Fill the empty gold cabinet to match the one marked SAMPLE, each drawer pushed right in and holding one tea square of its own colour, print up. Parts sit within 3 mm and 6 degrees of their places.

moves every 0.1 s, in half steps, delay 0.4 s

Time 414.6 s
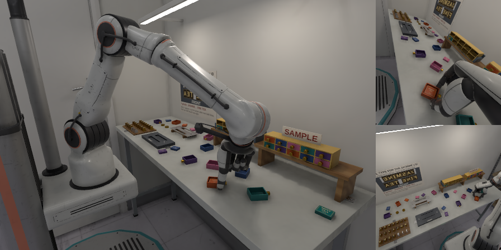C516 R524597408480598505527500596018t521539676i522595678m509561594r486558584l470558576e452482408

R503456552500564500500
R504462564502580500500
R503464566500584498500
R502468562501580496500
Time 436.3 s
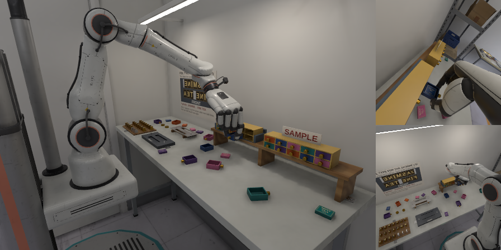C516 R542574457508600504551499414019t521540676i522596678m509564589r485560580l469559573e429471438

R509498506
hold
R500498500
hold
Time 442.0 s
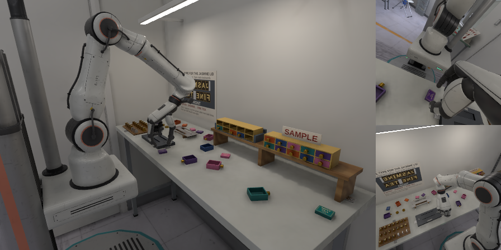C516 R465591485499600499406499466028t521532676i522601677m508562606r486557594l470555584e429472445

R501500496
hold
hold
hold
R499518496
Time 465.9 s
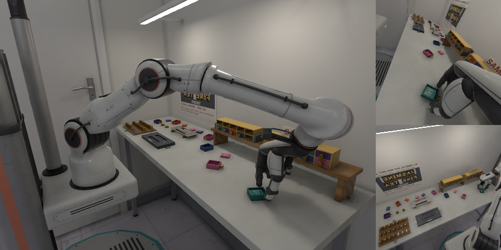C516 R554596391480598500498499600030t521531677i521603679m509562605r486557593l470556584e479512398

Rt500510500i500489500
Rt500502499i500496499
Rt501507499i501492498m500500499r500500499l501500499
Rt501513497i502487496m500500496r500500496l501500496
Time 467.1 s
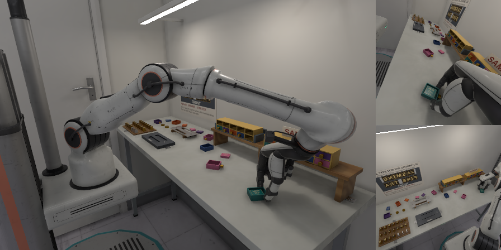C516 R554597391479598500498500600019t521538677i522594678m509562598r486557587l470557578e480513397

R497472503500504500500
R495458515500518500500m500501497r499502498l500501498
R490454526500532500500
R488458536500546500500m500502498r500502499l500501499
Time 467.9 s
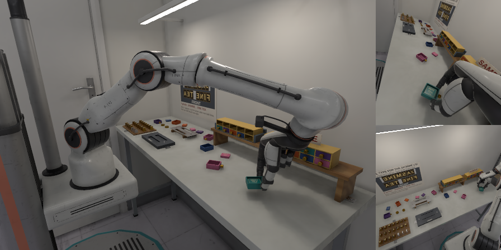C516 R553589395479598503516500599019t521538677i521594678m509563590r486559580l469559573e475505399

R479462557500570498500
R479462559498572498500
R479464559498572498500
R481466555500566498500
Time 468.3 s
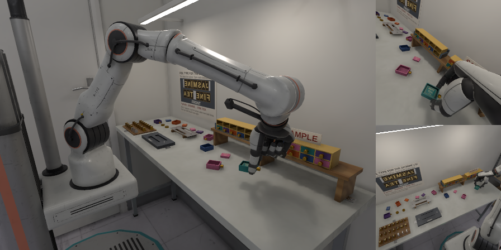C516 R550582407482598513560501580020t521538677i521594678m509564589r486561580l469560572e459487406

R483470549500558498500
R484474544498550498500
R487480538498542498500
R489484532498536500500
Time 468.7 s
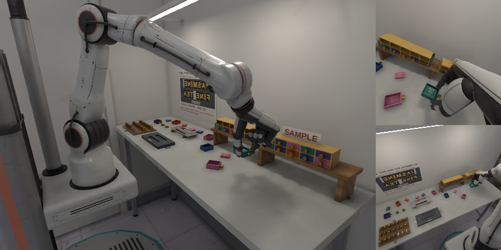C516 R547575419491598520593501538020t521538677i521594678m509564589r486561580l469560572e437473418

R489488528498534500500
R491490529498532500500
R492494527500528500500
R492496525500528500500
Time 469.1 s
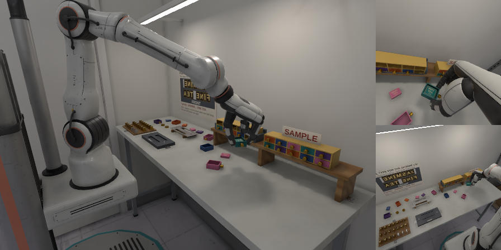C516 R544570428499598522600501502020t521538677i521594678m509564589r486561580l469560572e419468425

R493496523500528500500
R492498525500528500500
R492498525500528500500
R492498527500530502500
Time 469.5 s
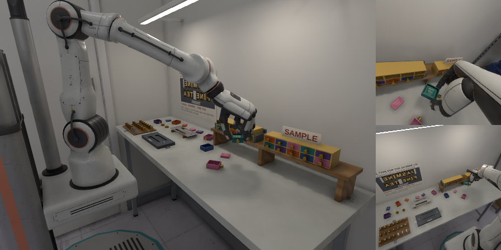C516 R543569434504598521598500478020t521538677i521594678m509564589r486561580l469560572e411468427

R491500529500534502500
R491500533500538500500
R489500539500544500500
R490500545500550502500
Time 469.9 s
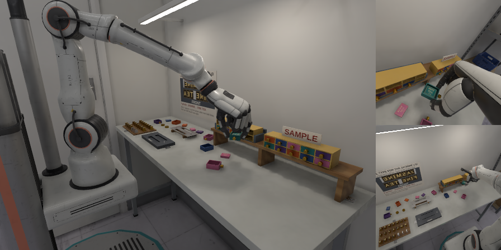C516 R541568440509598520591500458020t521538677i521594678m509564589r486561580l469560572e408468428

R495500550500552502500
R502500544500540502500
R509502533502524502500
R509502516502512502500
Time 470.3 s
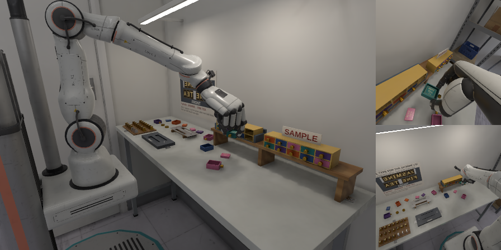C516 R540568446514597517576500435020t521538677i521594678m509564589r486561580l469560572e409468428

hold
hold
hold
hold
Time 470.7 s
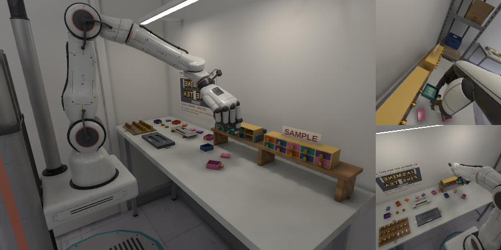C516 R541568455519597512553500415020t521538677i521594678m509564589r486561580l469560572e419468432

hold
R498500498
hold
hold
hold
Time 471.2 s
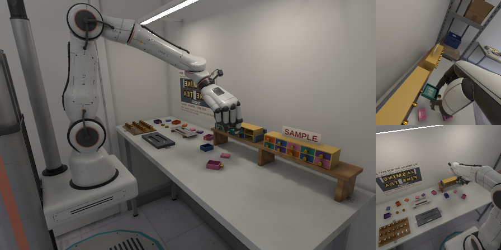C516 R541568455518598512552500415020t521538677i521594678m509564589r486561580l469560572e420468433

R504500501500498498500
R507500504
R509500506502498498500
R510498508
R514498509
R518498512
R520500513
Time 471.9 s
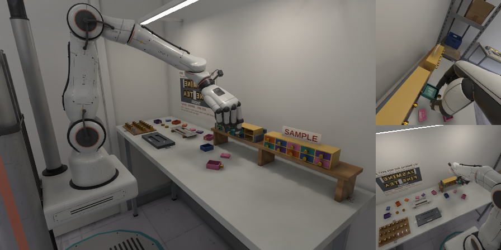C516 R542568456519597512553500415020t521538677i521594678m509564589r486561580l469560572e420469433

R520498513
R514500509
R509498504
R504498501
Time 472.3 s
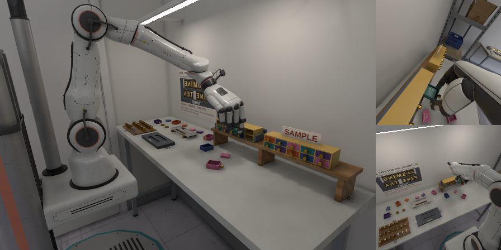C516 R545568458519597513553501416020t521538677i521594678m509564589r486561580l469560572e423469435

hold
hold
hold
Rt501509498i501492498
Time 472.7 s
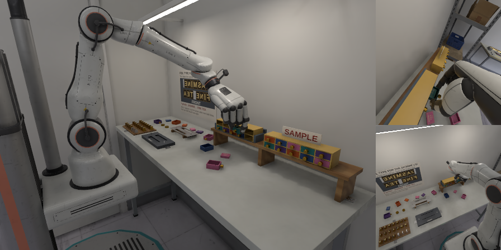C516 R548569460519597513554501416020t521538677i521594678m509564589r486561580l469560572e427470436

R500498500t501500500i500499500
Rt500499500i500501500
R498500500t500498500i500501500
R497500497t499498500i500502500
R495498497t500498500i500502500
R490498492t500496500i500504500m500498506r500497504l501497503
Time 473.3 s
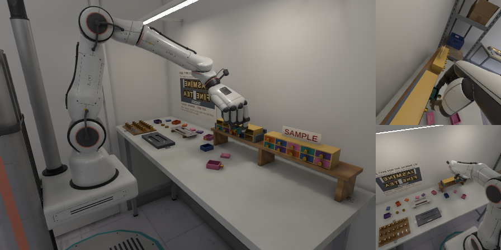C516 R549568460519597513554501416021t521538677i521595678m509564589r486561580l469560572e427470436

R480498487t500497500m500499508r500496505l500498504
R471500483m500499508r500498509l501497508
R468498480m499500509r500499506l501499505
R476500488m499499507
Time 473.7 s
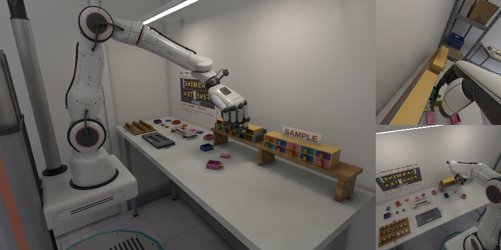C516 R548568460519597513554501416025t521535677i521598678m509564589r486561580l469560572e426470436

R485500501m500499505r500500503l500500502
R485504519m500500503r500500503l500500502
R481506531498500500500r500500503l500500502
R481506531m500501502r500500503l501500502
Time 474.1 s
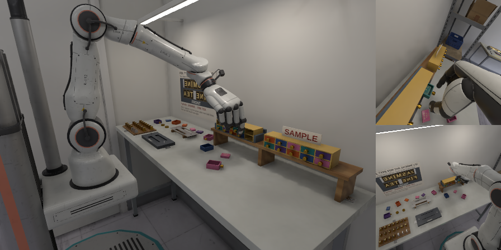C516 R543568457520597513554501416028t521532677i521601678m509562599r486558588l469556580e421469433

R486504524l501500502
R497500514m500500501
R506498508l500499502
R513498507l500499501
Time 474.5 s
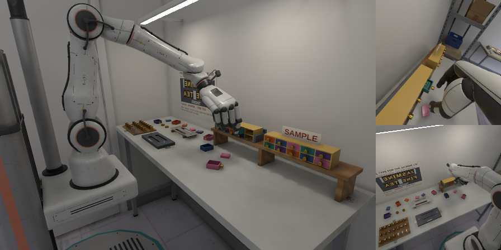C516 R540569460520597513554500416028t521532677i521601678m509562604r486557591l469556582e420468434

R516498510
R518496510
R516498510
R514498509
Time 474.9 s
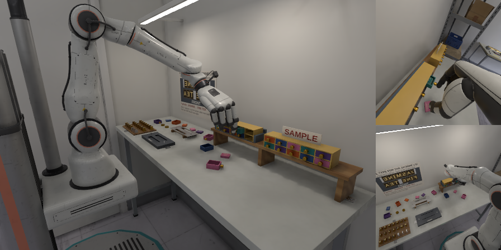C516 R539570464520597512554500416028t521532677i521601678m509562605r486557594l470556584e420469435

R511498507
hold
R502498500
hold
